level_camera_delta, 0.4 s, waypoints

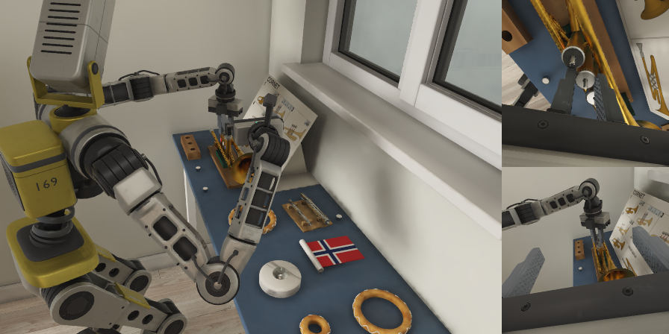R 0 415 933, -26 7 96, 97 -2 26, 110. L -75 628 1284, 0 100 0, 93 0 -36, 24. Base. Camera 763, 1 52 86, 100 -2 0

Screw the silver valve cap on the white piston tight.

R500500500 L501500500500475499515 B500500500
